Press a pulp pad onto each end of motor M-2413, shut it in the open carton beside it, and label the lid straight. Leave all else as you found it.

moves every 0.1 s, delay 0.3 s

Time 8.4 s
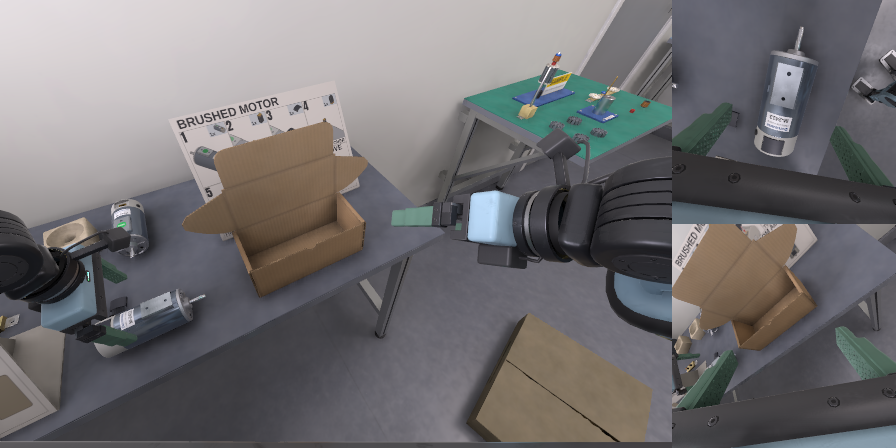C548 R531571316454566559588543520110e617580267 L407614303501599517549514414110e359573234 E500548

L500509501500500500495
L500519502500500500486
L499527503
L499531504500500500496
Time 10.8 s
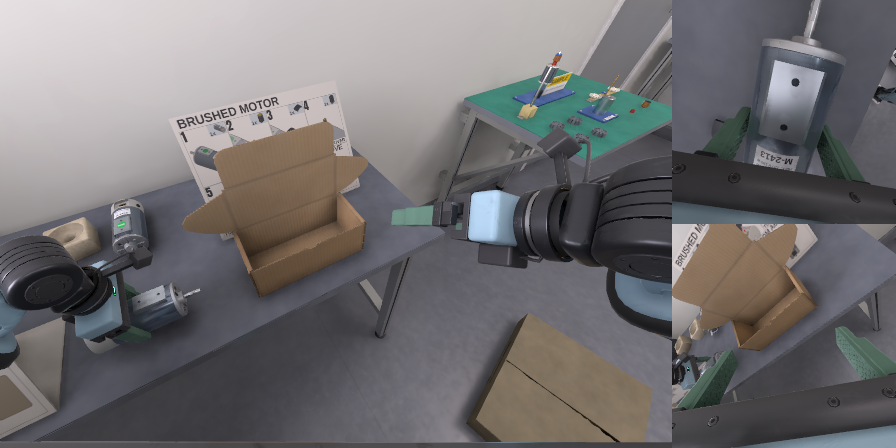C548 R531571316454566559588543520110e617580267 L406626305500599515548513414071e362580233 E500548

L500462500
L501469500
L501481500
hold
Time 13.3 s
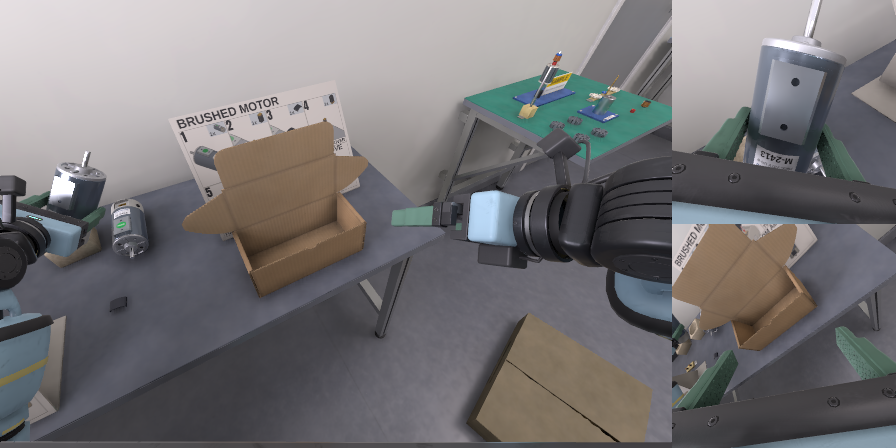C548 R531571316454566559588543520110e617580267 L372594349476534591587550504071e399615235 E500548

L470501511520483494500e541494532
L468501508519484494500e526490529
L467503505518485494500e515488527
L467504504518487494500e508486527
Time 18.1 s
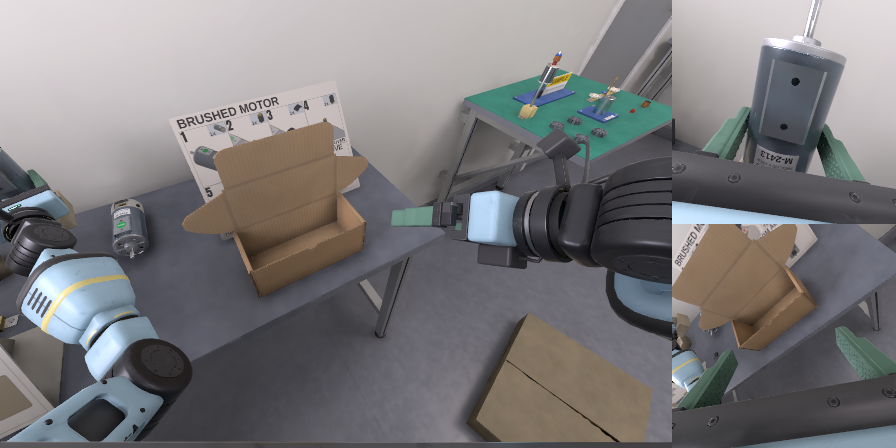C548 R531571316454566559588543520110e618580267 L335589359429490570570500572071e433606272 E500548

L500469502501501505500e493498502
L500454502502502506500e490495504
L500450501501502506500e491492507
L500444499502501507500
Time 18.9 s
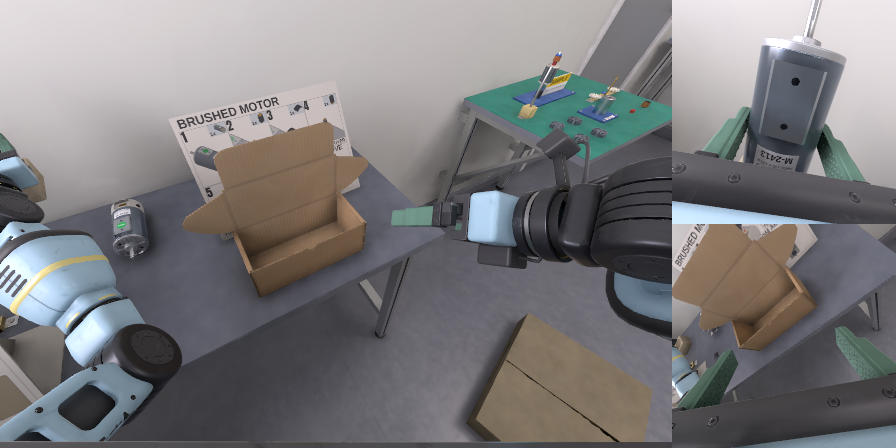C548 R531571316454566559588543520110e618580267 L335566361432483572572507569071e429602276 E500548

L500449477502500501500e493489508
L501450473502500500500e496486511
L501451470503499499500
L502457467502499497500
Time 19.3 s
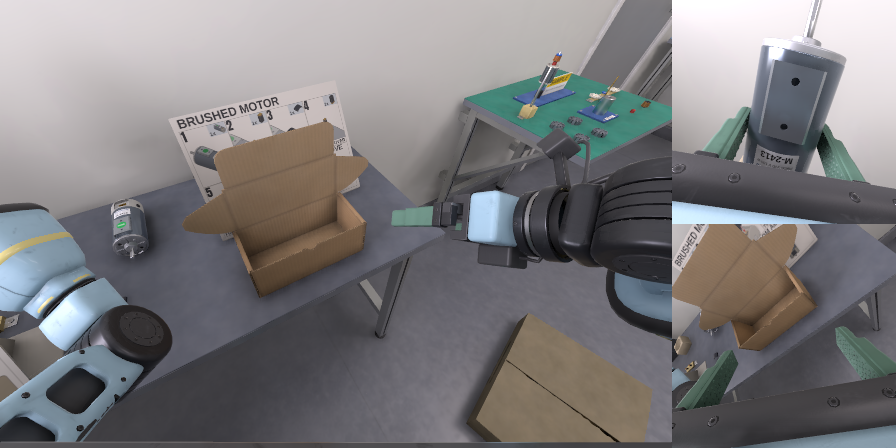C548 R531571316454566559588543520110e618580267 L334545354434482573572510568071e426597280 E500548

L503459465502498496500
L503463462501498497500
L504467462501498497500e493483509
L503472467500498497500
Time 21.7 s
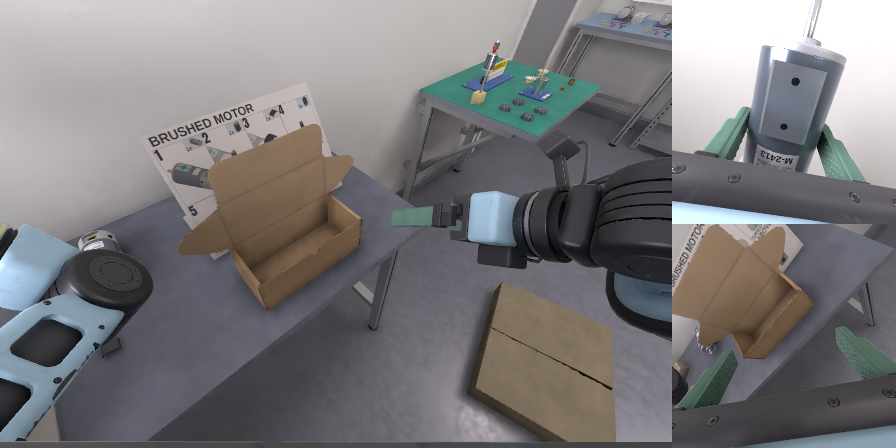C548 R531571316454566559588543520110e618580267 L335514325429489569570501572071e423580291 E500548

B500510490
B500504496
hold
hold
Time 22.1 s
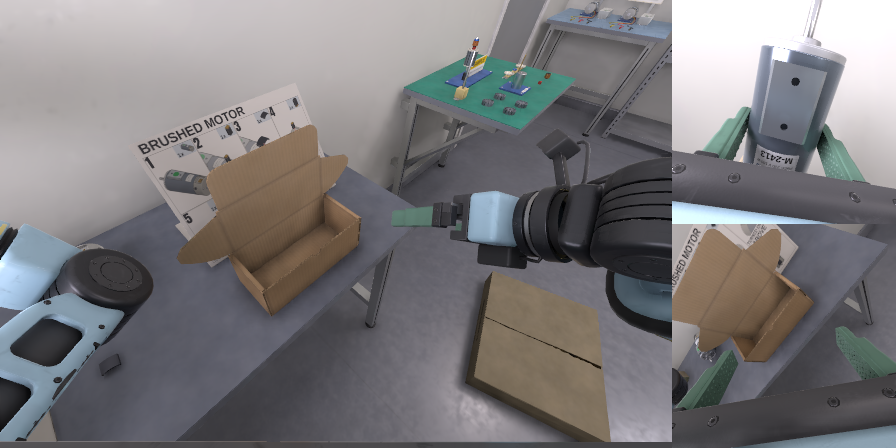C548 R531571316454566559588543520110e618580267 L335514325429489569570501572071e423580291 E500548

hold
hold
hold
R501503499 L501499500e505499503
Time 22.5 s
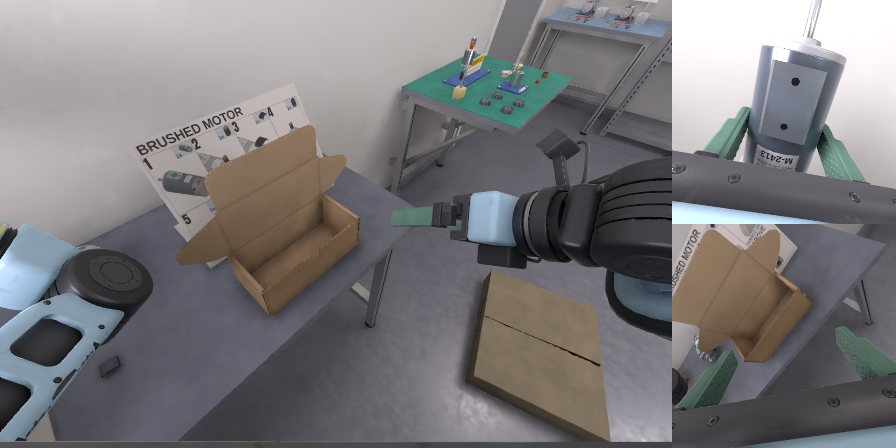C548 R531571316454566559588543520110e617580267 L335514324429489569569501572071e422580291 E500548

R501510499499500500500e506501501 L502506501500500501500e512495511
R501518499e510504503 L502515501e516498516
R502523500e511508503 L502520501e515504516
R501530500499500500500e512509501 L501522500e513507514
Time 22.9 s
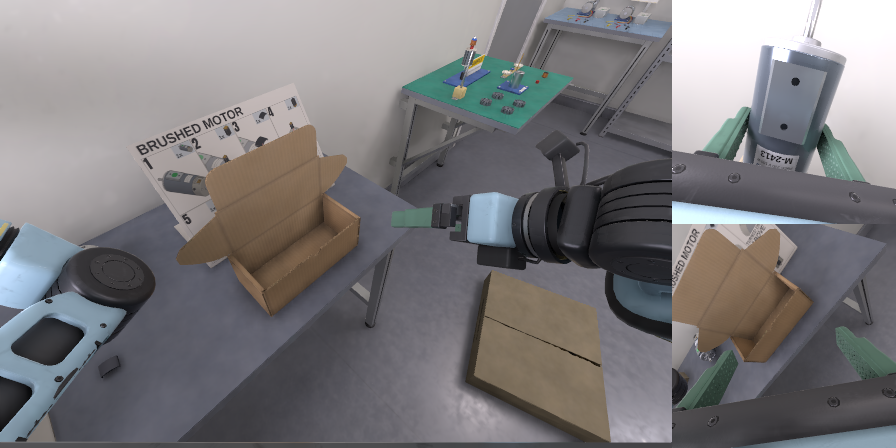C548 R531572316454566559588543520110e618580267 L335515324429489569569501572071e424579292 E500548

R501533500497500500500e508515500 L501519498e509508511
R501530499497500500500e503522500 L502515498e505508509
R501529499497500500500e501524500 L502513499e505508508
R501527499497500500500e501524500 L502513499e504508508
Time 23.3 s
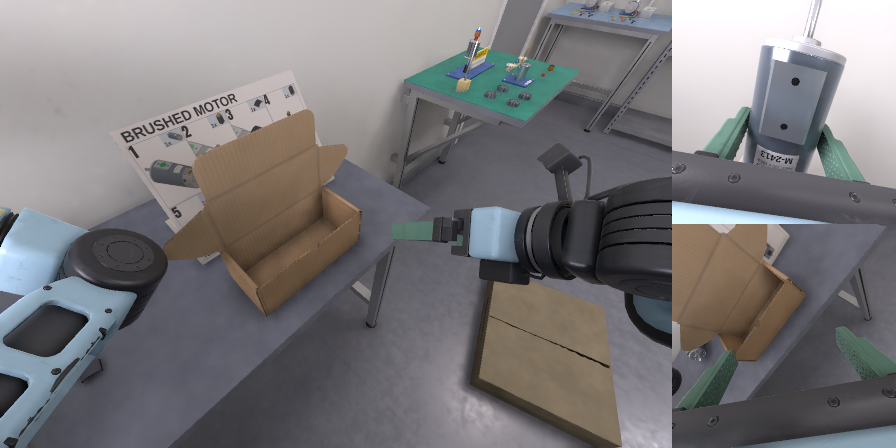C548 R531574312454568558588543519110e622572263 L335516321429490569570502572071e431571293 E500548

R501526499e500523500 L502512499e503508507
R501525499498500500500e500523500 L501512498e504507507
R501524499498500500500e500521500 L501512498e505505507
R501517500498500501500e500518503 L502507498e505500508
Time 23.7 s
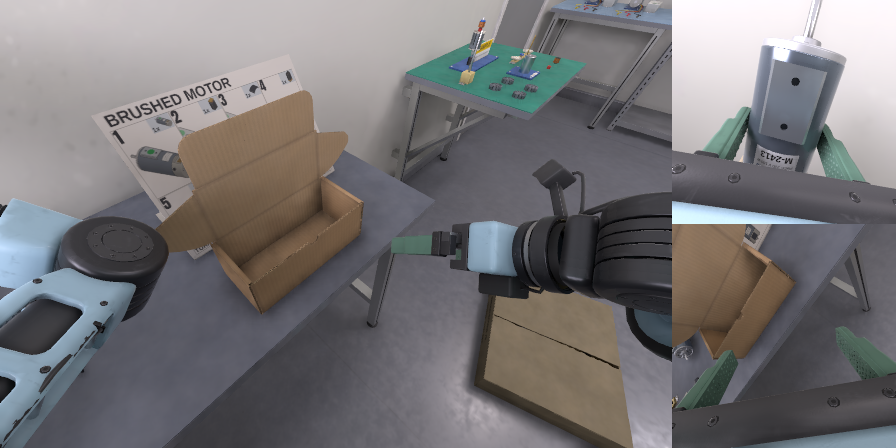C548 R531577309454570554588544517110e623573260 L335514317429490569570502572071e434566293 E500548

R501507499e500511504 Le505496506
R501500499500500500500
R501499499 L501493499502500501500
hold
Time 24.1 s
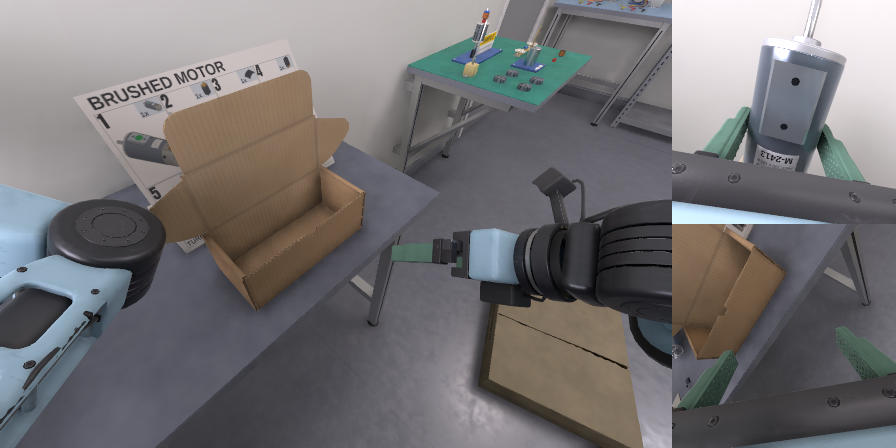C548 R531578306454572552588545516110e623574258 L335512315429490569570502572071e436560294 E500548

hold
L496485494506500499500
L488472488513501497500
L481459482520501496500
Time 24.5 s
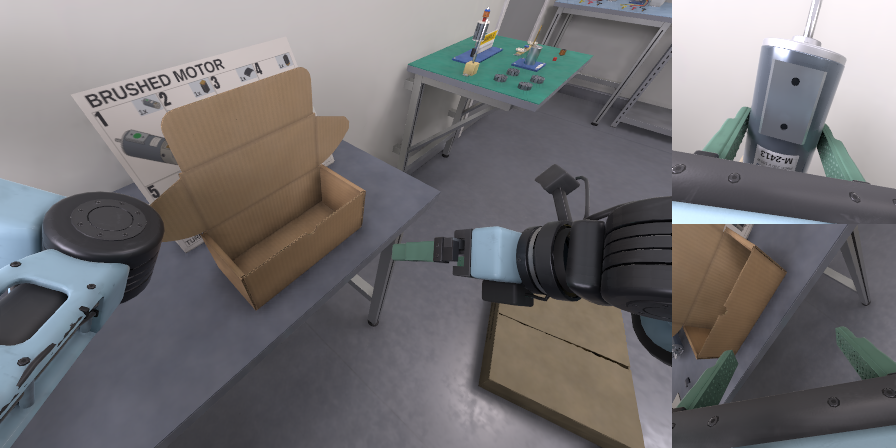C548 R531577306454572552588545516110e623574259 L335511314429489569569501572071e437559295 E500548

L477454479523501495500
L476450477525501494500
L477451476526501494500
L480458477526501497500
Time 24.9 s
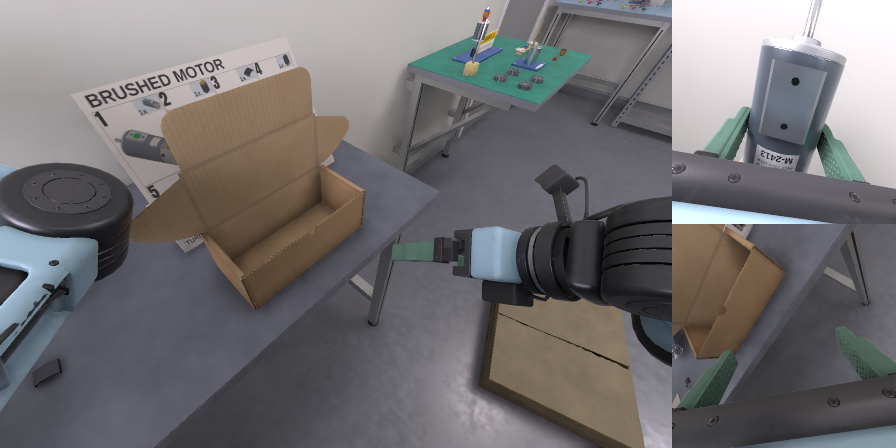C548 R531577306454572552588545516110e623574259 L329500309428479567570481569071e432551296 E500548

L482468479526501499500
L486481481527500501500
L490491481527499503500
L493497481527499504500
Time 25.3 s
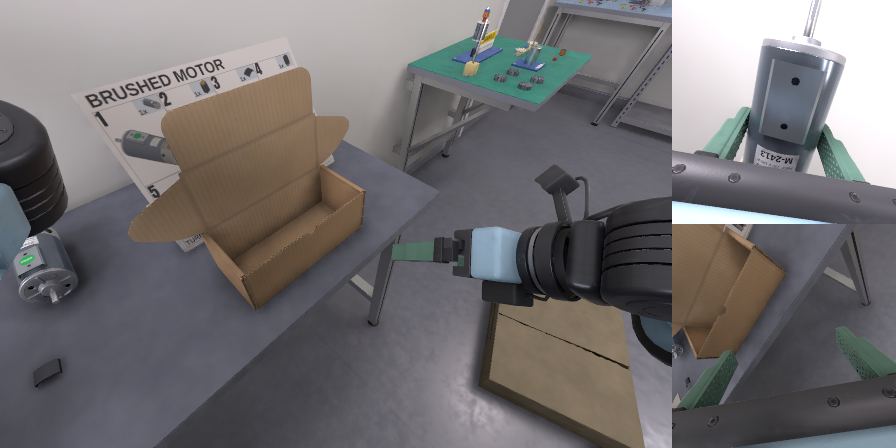C548 R531577306454572552588545516110e622574259 L318482299427461556568452555071e425534296 E500548

L493498481527499504500
L493499480527499505500
L494501480526499505500
L496506482524500506500
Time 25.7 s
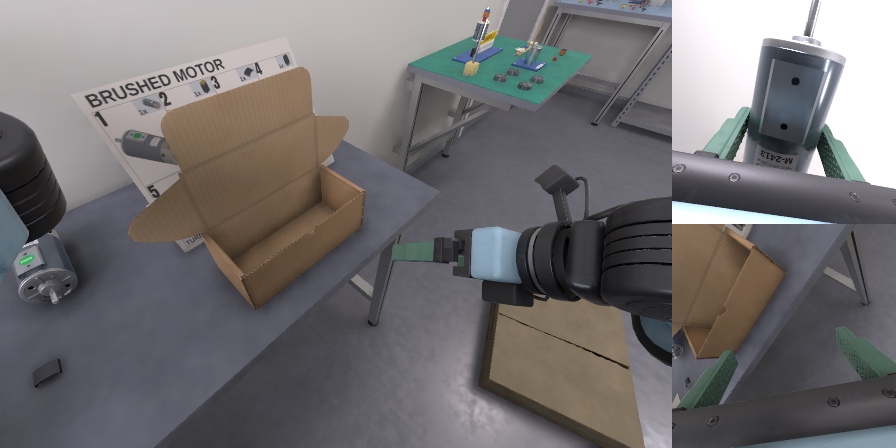C548 R531578306454572552588545516110e623574259 L312480289428437530569434529071e422538296 E500548

L497510484523502507500
L498515484522503508500e496510498
L499520482523503510500e498496500
L501523481524503512500e496494500
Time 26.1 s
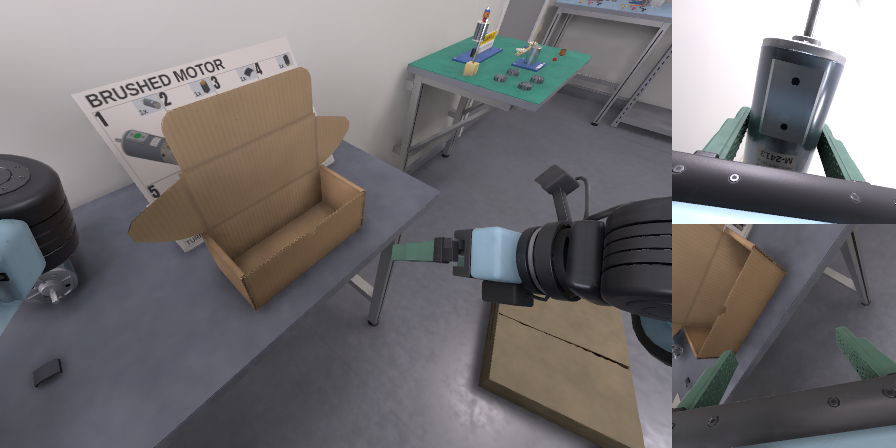C548 R531577306454572552588545516110e623574259 L310483282432427505573432506071e419547295 E500548

L501525480524502512500e493494499
L501525481524502511500e490494498
L501525481524503511500e490492498
L500527484524502510500e488492497
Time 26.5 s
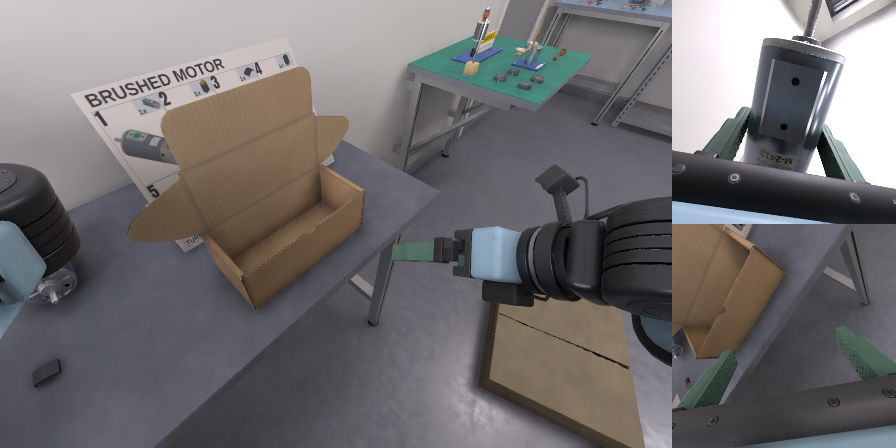C548 R531577306454572552588545516110e623574259 L309497272444421475582449476071e417548295 E500548

L500529487523500507500e490493497
L499531493521499503500e492490498
L499534498520498500500e492488498
L498535501520497498500e491487497
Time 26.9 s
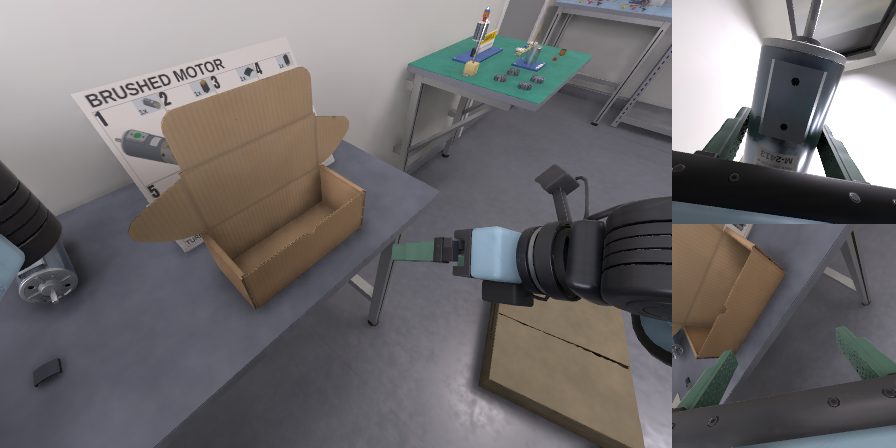C548 R531578306454572552588545516110e623575259 L309510266451428451586469460071e413547294 E500548

L498536501519497497500e488490497
L498537502519498497500e490491496
L498536503520498497500e487490495
L498536504520498497500e482485493
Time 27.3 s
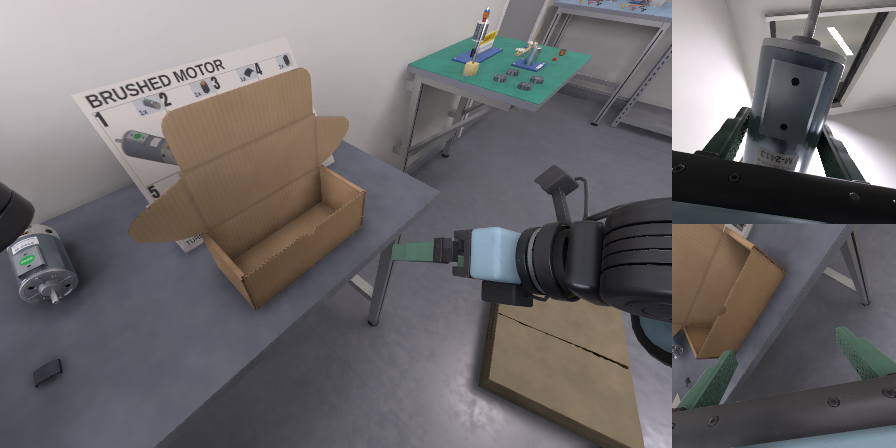C548 R531577306454572552588545516110e623574259 L307530265452453426587483454071e408540293 E500548

L498539503519498496500e482486492
L498537504519498497500e481486490
L498536504519498497500e482492491
L499530504516498497500e486498493
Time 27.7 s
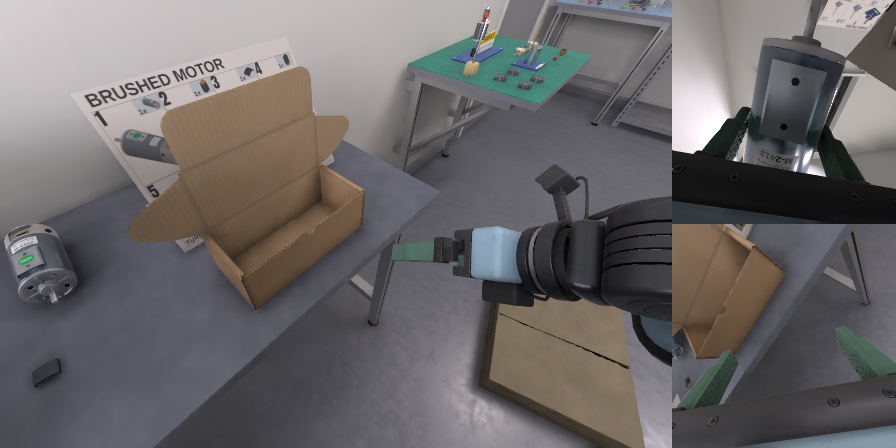C548 R531577306454572552588545516110e623574259 L306547267453478415588491453071e403537291 E500548

L500524504512499498500e491500495
L500512503507500499500
L501503500503500500500
hold
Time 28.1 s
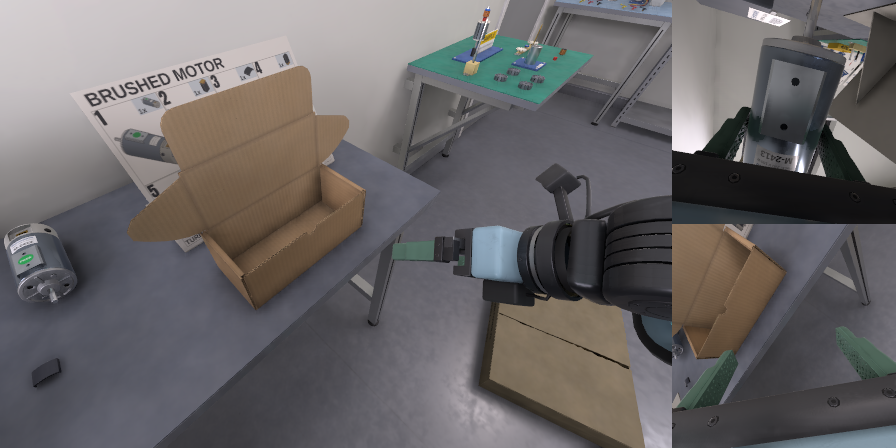C548 R531577306454572552588545516110e623574259 L305564268455505411589499455071e396533287 E500548

L502495500498500501500
hold
L501495500499500500500
L499499497502500498500
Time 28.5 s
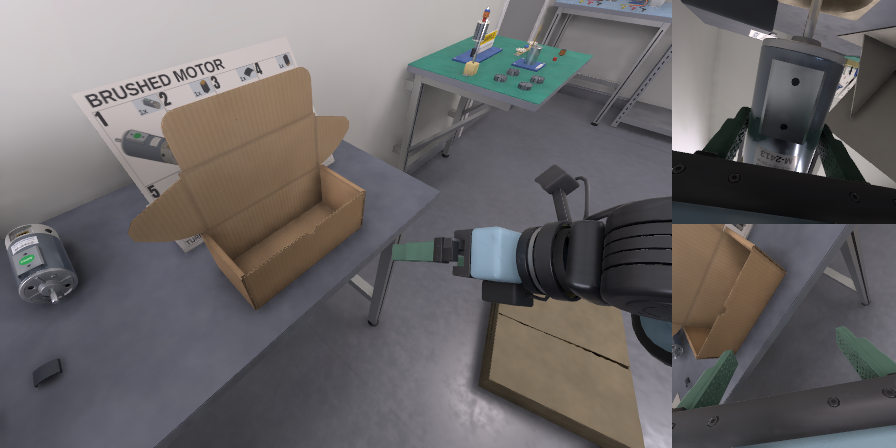C548 R531577306454572552588545516110e623574259 L305567269455510411589501455071e395533286 E500548

L497504493504501496500
L495507490506501494500
L495508490507501493500
L496508492506500494500
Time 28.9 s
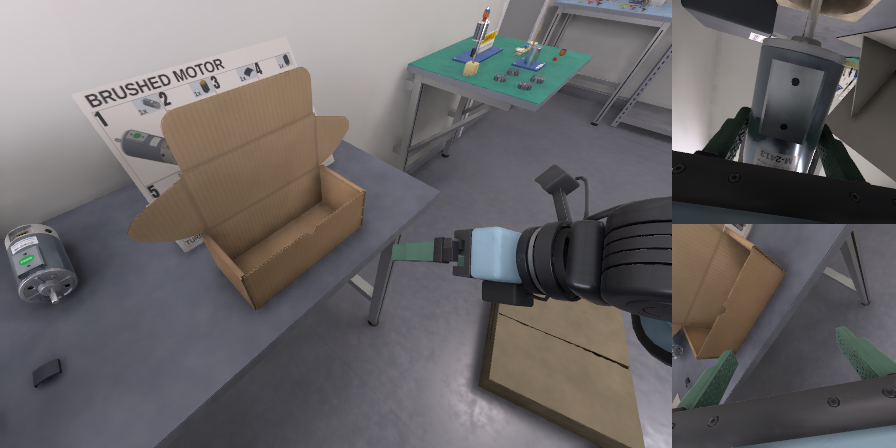C548 R531577306454572552588545516110e623574259 L304568268455513412589499455071e394533286 E500548

L498506495504500497500
L501504499501501499500
L504502502
L506501505
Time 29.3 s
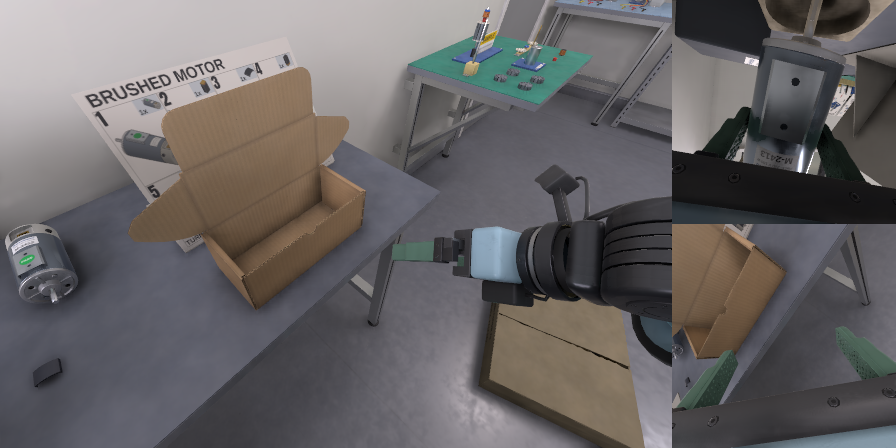C548 R531577306454572552588545516110e623574259 L301573264457527414589495454071e391529284 E500548

L506500506
L505500505
L504500503
L503501501
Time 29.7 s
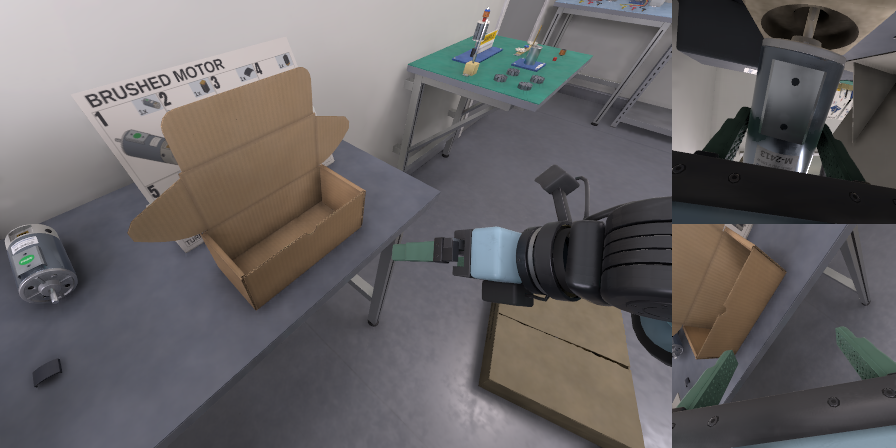C548 R531577306454572552588545516110e623574259 L303577266456527415588495453071e392530284 E500548

L501500500
L501499499498500501500
L502498499496500503500
L503497502493500506500
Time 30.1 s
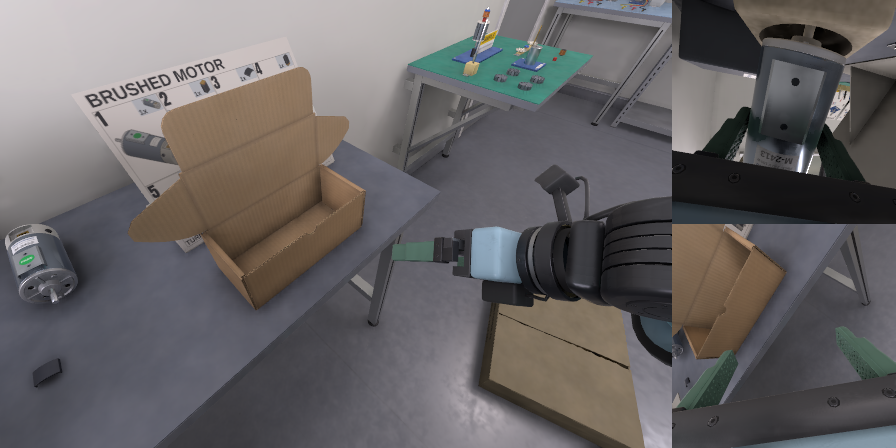C548 R531577306454572552588545516110e623574259 L303579266456527415588495453071e392531284 E500548

L505496505491500508500
L506497506491500508500
L506499505492500507500
L504503502
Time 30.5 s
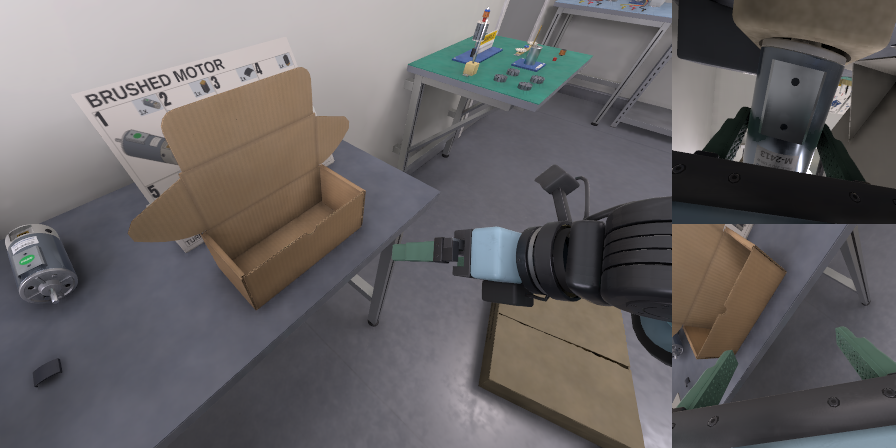C548 R531577306454572552588545516110e623574259 L304579267454517413588497453071e393537285 E500548

L502506500
L501509499
L501513499501499499500
L501514499
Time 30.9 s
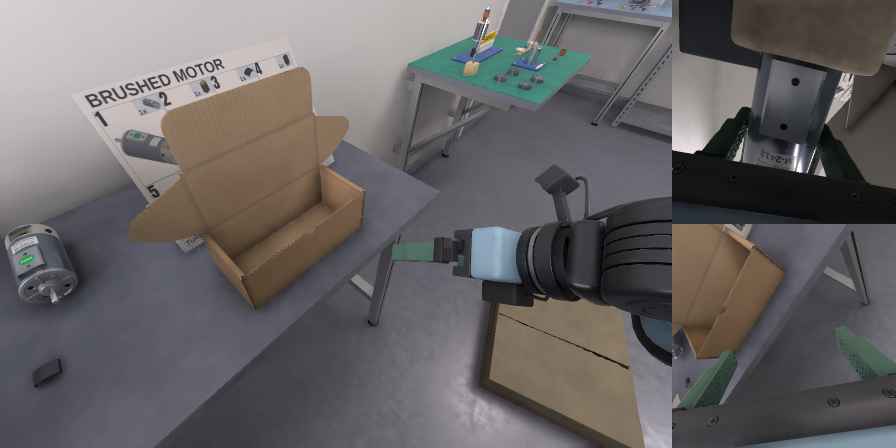C548 R531577306454572552588545516110e622574259 L305581269453508412588500453071e393544286 E500548

hold
L501509499502500498500
L501501499502500498500
L501492500501500498500
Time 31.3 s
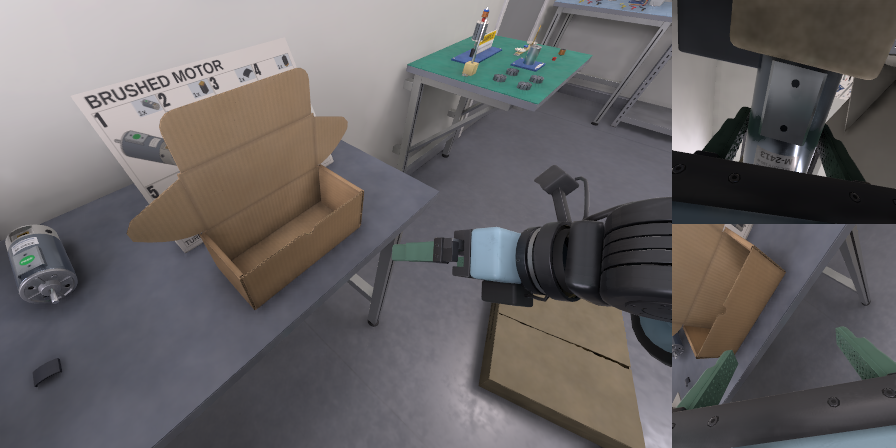C548 R531578306454571552588545516110e622574260 L305581269454506412589500454071e392545286 E500548

L501481499500500499500
L501466499
L501457500
L501456501
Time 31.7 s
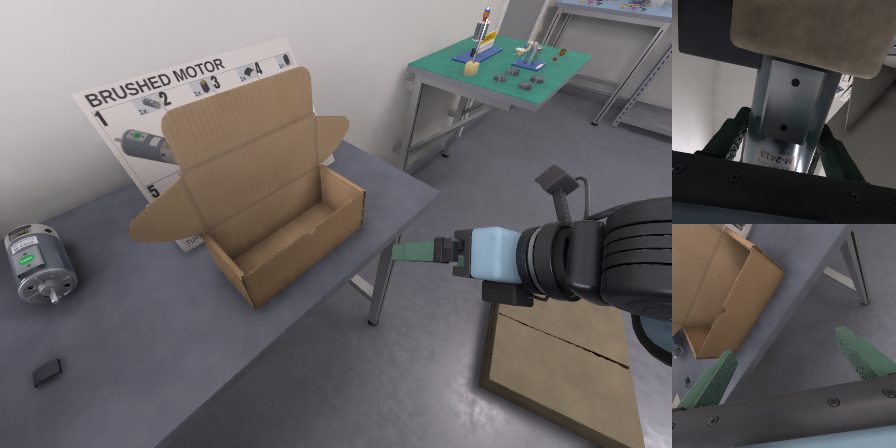C548 R531577306454572552588545516110e623574259 L306579268454508412589499454071e395541286 E500548

L501460500
L501472499
L502486500
hold
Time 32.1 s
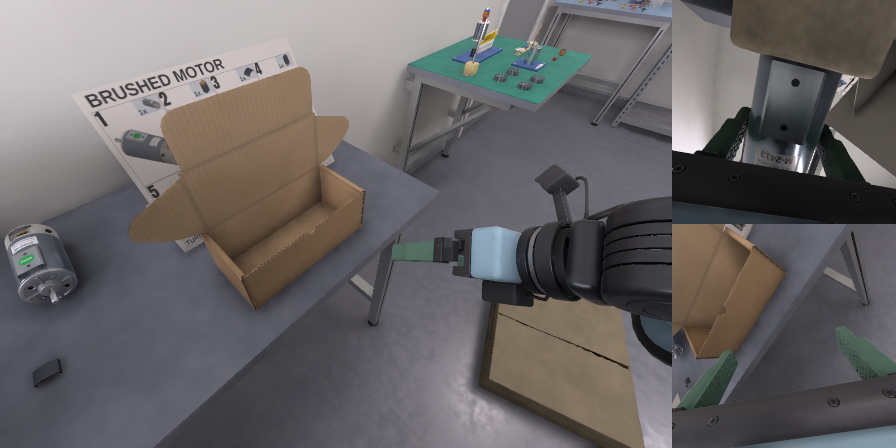C548 R531577306454572552588545516110e623574259 L305564269454508412589499454071e396533287 E500548

hold
hold
L501495499499500501500
hold
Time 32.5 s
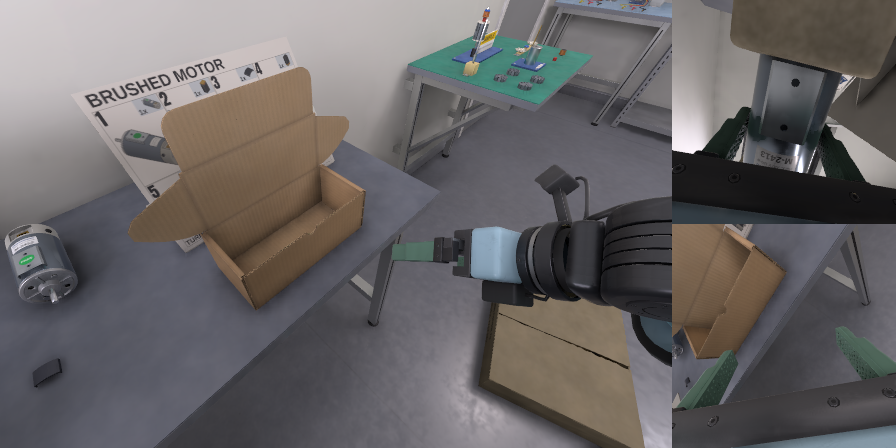C548 R531577306454572552588545516110e623574259 L306560269454508412589499454071e398529287 E500548

L502494498
L503493499
hold
hold
L501496499
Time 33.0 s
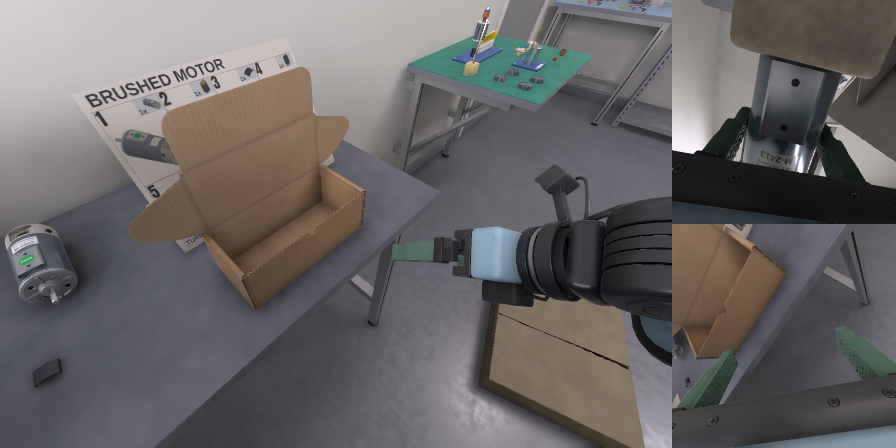C548 R531577306454572552588545516110e623574259 L306560268454508412589499454071e398529287 E500548

hold
L501490499
L502483499
L502476500
L502473500
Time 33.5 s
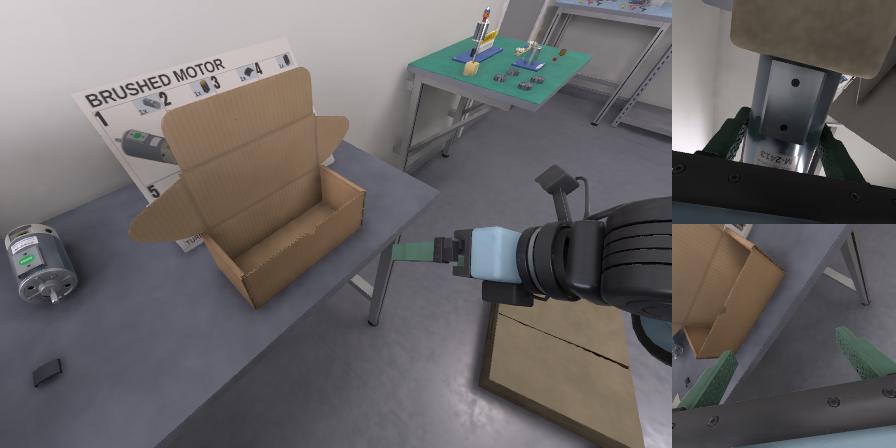C548 R531577306454572552588545516110e623574259 L306559268454508412589499454071e398529287 E500548

L501474500e502483496
L501477500e501485496
L501484500e500493498
Le502499500
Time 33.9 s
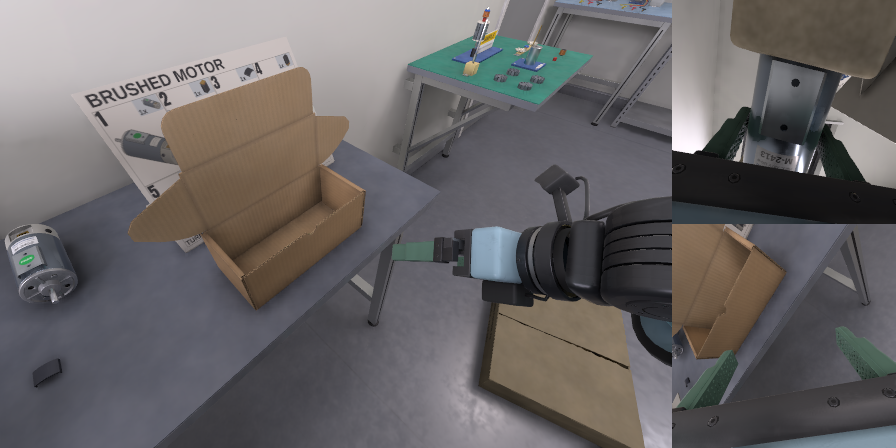C548 R531577306454572552588545516110e623574259 L306551268454508412589499454071e399524287 E500548

hold
hold
hold
hold
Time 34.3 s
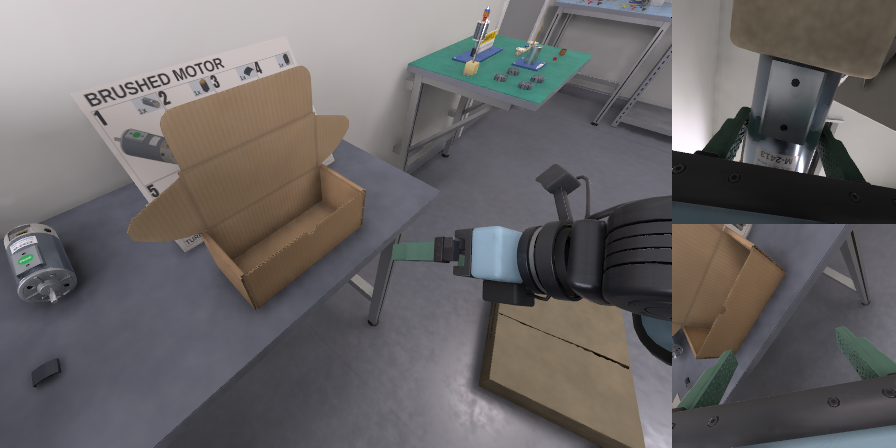C548 R531577306454572552588545516110e623574259 L306547268454508412589499454071e399520286 E500548

hold
L502496500
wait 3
R502499499 L502494500
R502495499e502491498 L502490499e503497501
R501488500e503483498 L502484499e504494502
R501482500e502477498 L501477499e503490501
R501477499501500500500e502473498 L501473499e502486499
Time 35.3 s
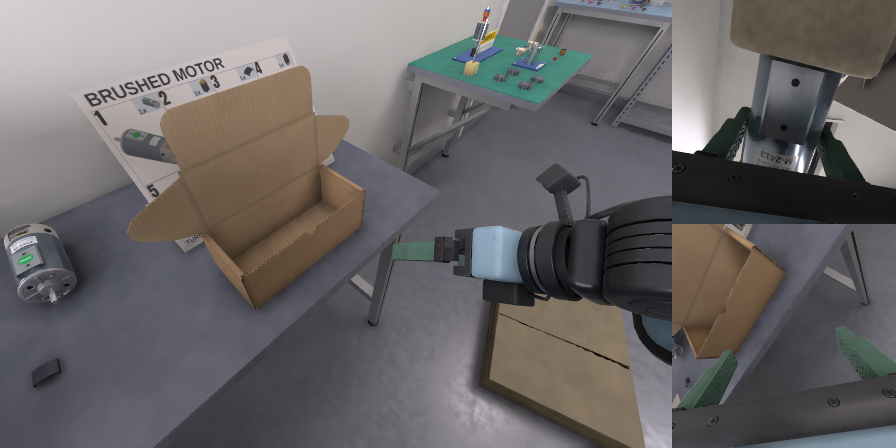C548 R531577306454572552588545516110e623573259 L306547268454508412589499454071e399520286 E500548

R501472499e502470500 L501468499500500501500e502481498
R502472499e501471500 L502467499e502480498
R502476500e501474498 L502470499e501481497
R501476500e501474497 L501472499e500481496
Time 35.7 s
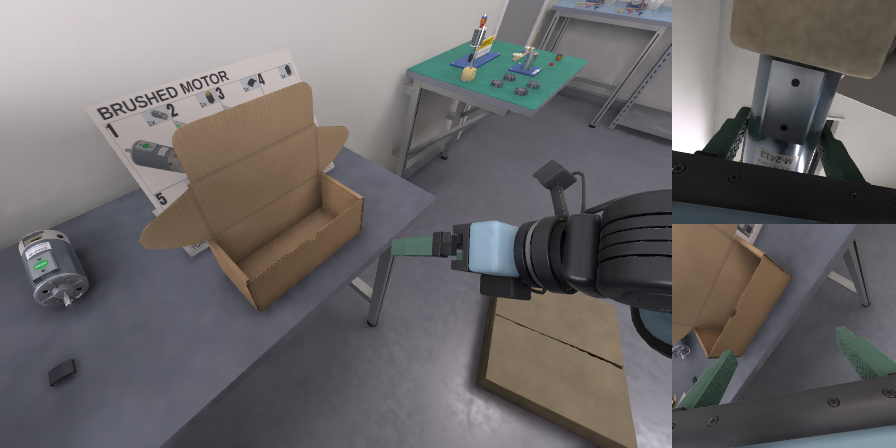C548 R531577308454571553588545516110e623572261 L306547270454508412589499454071e400524288 E500548

R501477499e501473496 L501473499e499481496
R501476499e502472495 L501472499e499480495
R502477499501499500500e502473494 L502473499e499480494
R502479499e501475494 L502474499500500501500e498481494
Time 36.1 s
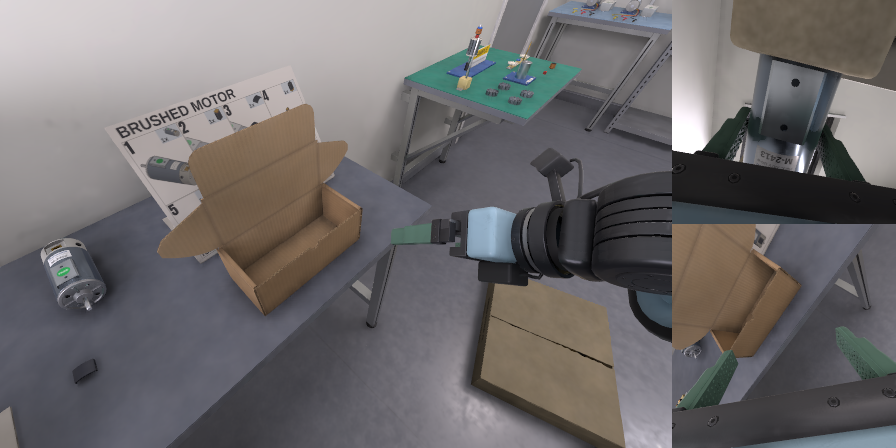C548 R531575312454571553588545516110e624568264 L306545274454509412589500454071e400524290 E500548

R501481499e500476494 L502477499e498484493
R501479499e500474493 L501475499e496483491
R501479499e500473492 L501475499e495483489
R502482499e500474491 L501476499e494485488
